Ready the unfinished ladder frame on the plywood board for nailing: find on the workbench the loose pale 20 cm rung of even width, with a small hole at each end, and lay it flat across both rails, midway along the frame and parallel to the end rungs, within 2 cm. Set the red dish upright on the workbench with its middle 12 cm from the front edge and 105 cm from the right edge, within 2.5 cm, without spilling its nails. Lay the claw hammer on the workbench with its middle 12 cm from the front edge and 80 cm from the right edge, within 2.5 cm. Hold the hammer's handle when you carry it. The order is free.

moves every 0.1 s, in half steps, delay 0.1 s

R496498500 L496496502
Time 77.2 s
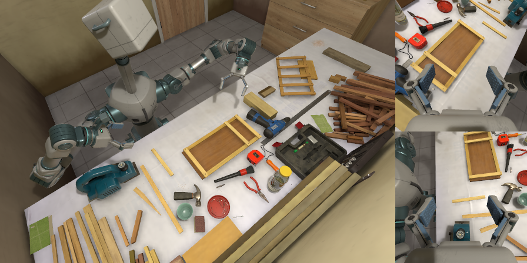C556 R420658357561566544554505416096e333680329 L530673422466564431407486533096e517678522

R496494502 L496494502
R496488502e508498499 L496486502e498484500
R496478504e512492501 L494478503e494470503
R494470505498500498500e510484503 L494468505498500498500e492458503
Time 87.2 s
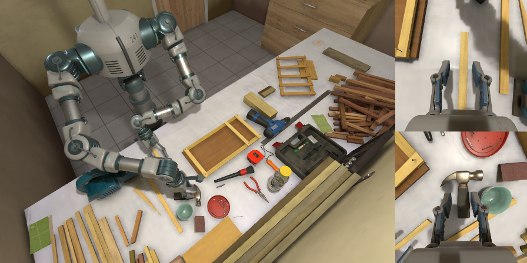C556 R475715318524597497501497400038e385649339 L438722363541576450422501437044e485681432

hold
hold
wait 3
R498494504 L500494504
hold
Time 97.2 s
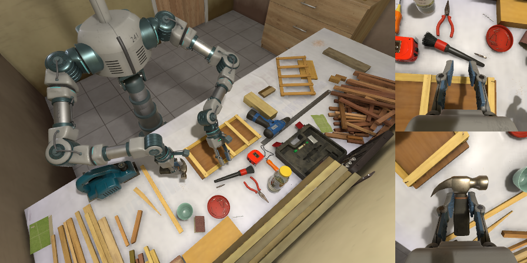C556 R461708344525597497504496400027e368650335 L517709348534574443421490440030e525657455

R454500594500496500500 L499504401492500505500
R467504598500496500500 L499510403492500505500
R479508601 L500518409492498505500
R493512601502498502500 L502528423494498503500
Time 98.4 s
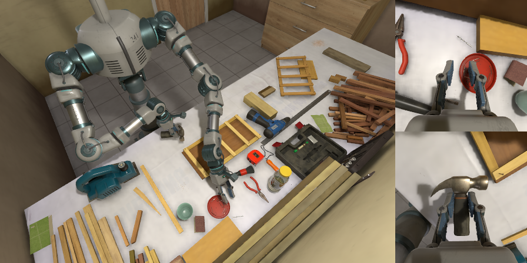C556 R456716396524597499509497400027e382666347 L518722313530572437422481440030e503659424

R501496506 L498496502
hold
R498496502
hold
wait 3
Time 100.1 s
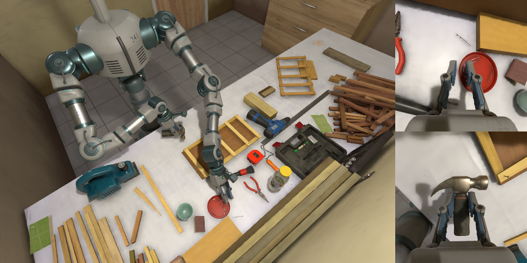C556 R457717398524597499509497400027e383667348 L517723312529572437422480441018e502660424

L498506502500500498500
L498508502
L496508502
L496506502
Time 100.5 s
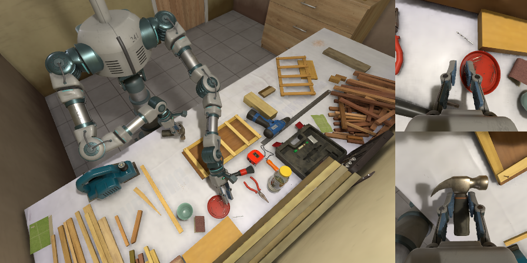C556 R457717398524597499509497400027e383667348 L518726312530572437422481441018e500661423

L498506504
L498508504
L498496502
hold
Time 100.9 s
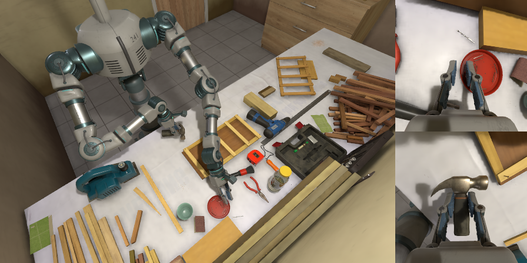C556 R457716398524597499509497400027e383667348 L517727312530571437421481441018e499661423

hold
L498496504
hold
hold
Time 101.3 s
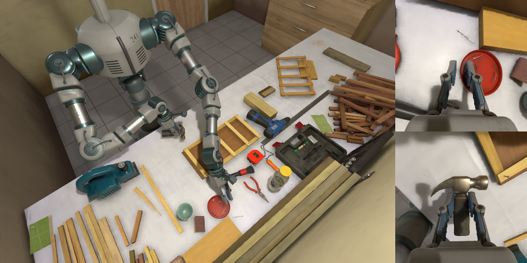C556 R457717398524597499509497400027e383667348 L517727312530572437422481441018e499661423

L498494502
hold
hold
hold
L498494502500500500482
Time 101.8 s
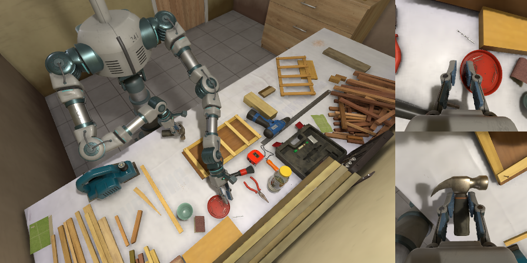C556 R457717398524597499509497400027e383667348 L517727312530572437422481441018e500661423

hold
hold
hold
hold
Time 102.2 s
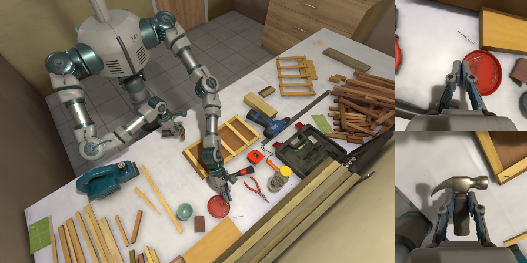C556 R457717398524597499509497400027e383667348 L517727312530572437422481441002e500661423

hold
R498498502 L498492504
R498502502 L497482506
R498508500 L497468510
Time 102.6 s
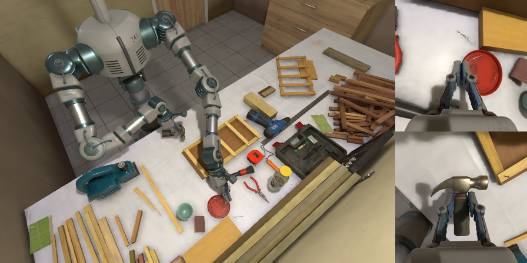C556 R457717398524597499509497400027e383667348 L517726313530572437422481441002e500661423

R498516500 L497450512
R498522502 L499438526
R498522502 L497432547500502500500
R498520502 L496440571
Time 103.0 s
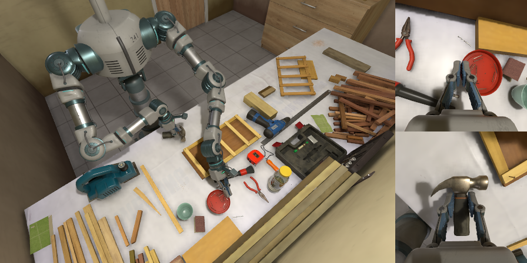C556 R457722398524597499509497400027e382669349 L517716317530572437422481441002e507659428

R498518502 L496458589500504502500
R498516502 L495476597502506502500
R498512500 L495488599502506500500
R498506500 L495496601
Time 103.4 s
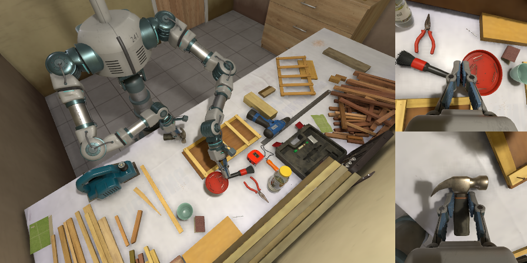C556 R457727398524597499509497400027e381671350 L517708336528572436420481444002e521658446

R498502500 L495498603500504500500
L493498603500506500500
L493500601
L493500599502504500500
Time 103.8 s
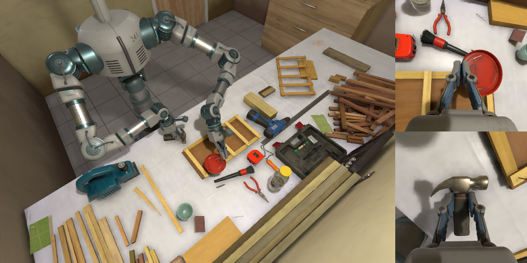C556 R457727398524597498509496401027e381671351 L516707358526571435418481446002e528657466

L495500599502506500500
L495500601
L493498601500504502500
L493498601500506500500
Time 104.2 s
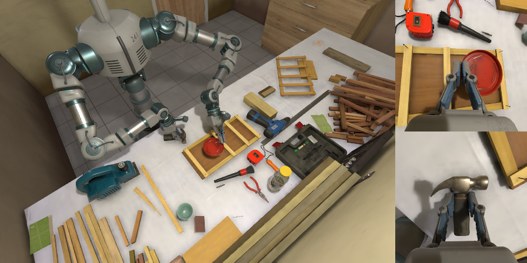C556 R457727398524597498509496401027e381671351 L515708380524572434416481449002e532652486

L495498601502506500500
L495498601502504500500
L493500601500504500500
L493500601500506500500
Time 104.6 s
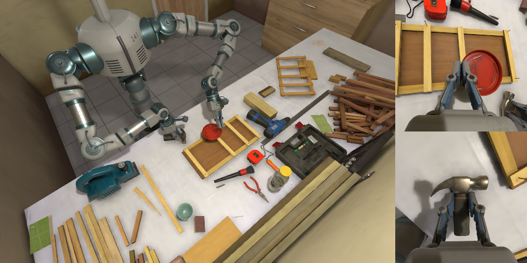C556 R457727398524597498509496401027e381671351 L514707403522572434415481452002e531643506

L493498601
L493502601502506500500
L495508599
L494518593500504500500
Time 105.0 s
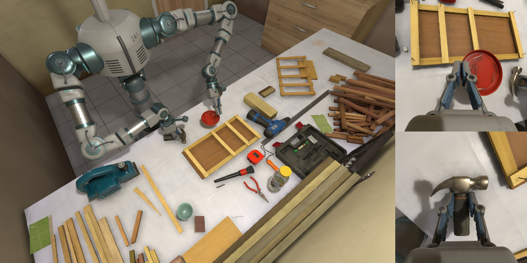C556 R457727398524597498509496401027e381671351 L514708425519572433413481455002e527628523

L495534581500504500500
L497548561
L498554534502502500500
L498552514
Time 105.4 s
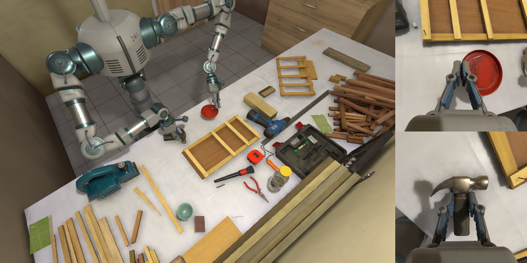C556 R457727398524597498509496401027e381671351 L513717440518572433412481457002e524620529

L498542504
L498530502500500500500
L498518500
L498508500
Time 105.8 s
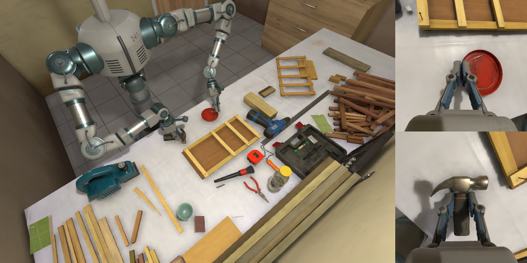C556 R457727398524597498509496401027e381671351 L513726441517572433412481457002e525626527

hold
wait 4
L498496498
hold
hold
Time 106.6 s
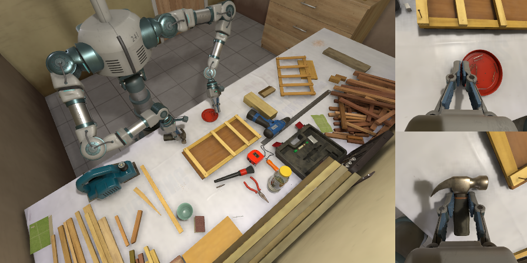C556 R457727398524597498509496401027e381671351 L513727441517572433412481457002e525627527

hold
L498500500
L498502500
R498496500 L498496500
hold
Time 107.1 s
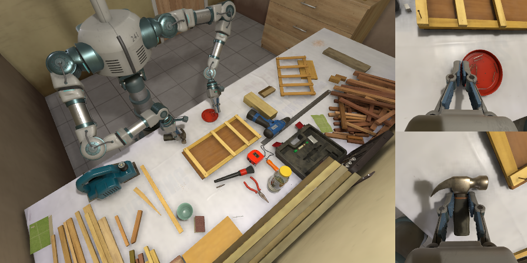C556 R457727398524597499509496401027e381671351 L513727441517572432412481457002e525628526

hold
hold
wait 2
R498498500500500500517 L496498500500500500510
hold
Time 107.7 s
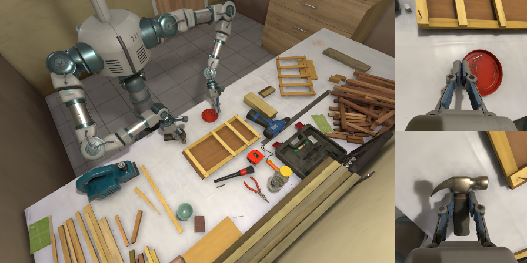C556 R457727398524597499509496400028e381671350 L513727441517572433412481457003e525627526

L498496500
hold
R498496500
R498486500 L498486500
R496472500 L498470500
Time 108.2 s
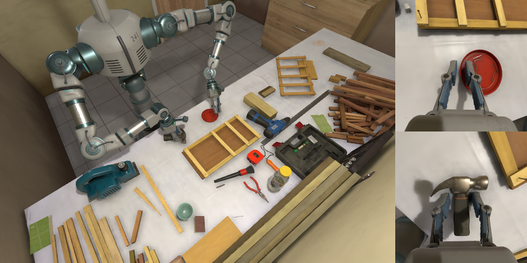C556 R457727398524597499509497400044e381671350 L513727441517572433412481457016e525627526

R495450494 L502448502
R494430487 L510428501
R491424475 L524424499
R488428461 L538428500
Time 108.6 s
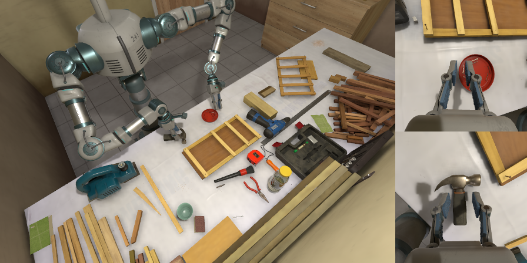C556 R457717397524597499509496400044e381667348 L515717441517572433412481457016e524619529

R485442459 L540438500
R488456463 L536452498
R491470473 L526468499
R494480485 L516480500
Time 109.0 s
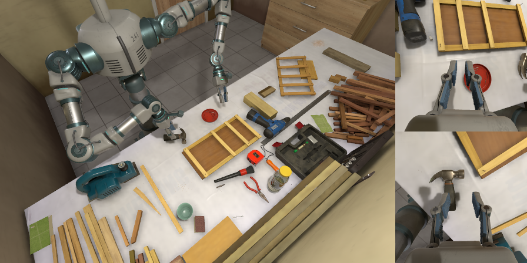C556 R454705389524597499509497400044e378660342 L523704441517572433412481457016e521607533

R495490492 L506488501
hold
hold
hold
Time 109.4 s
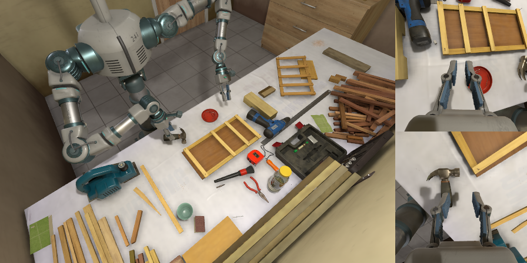C556 R454702386524597499509497400044e376658341 L526702441517572433412481457016e520604533

L498498500
hold
hold
hold
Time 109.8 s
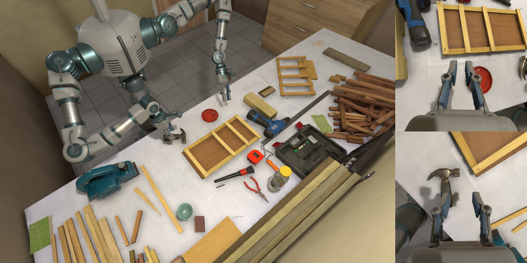C556 R454702386524597499509497400044e376658341 L526702441517572433412481457016e520604533

hold
hold
hold
hold
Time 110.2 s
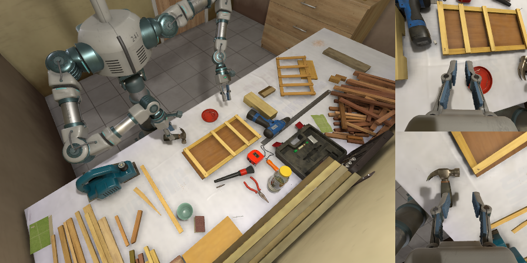C556 R454702386524597499509497400044e376658341 L526702441517572433412481457016e520604533

done
